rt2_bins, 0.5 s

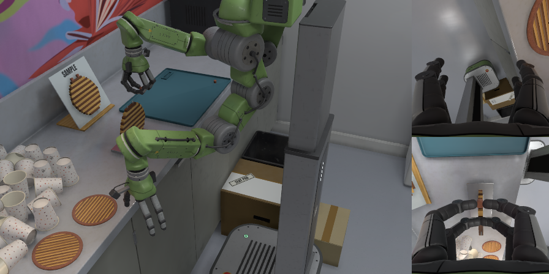R 501 95 189, 0 0 -100, -100 0 0, 8, tips 19 -12 130, 18 12 130, -18 5 131, -18 -6 131. L 251 518 42, 0 0 -100, 87 -50 0, 126, tips 18 74 147, 18 -74 147, -18 -74 147, -18 74 147. Base. Camera -308 1288 940, 34 -75 -56, -92 -40 -3

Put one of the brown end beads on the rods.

0 128 178 128 128 128 128 255 128 128 128 128 128 128 128 128 128 128 128 128 128 128 128 128 128 128 0 128 128 128 128 128 128 128 128 128 128 128 128 128 128 128
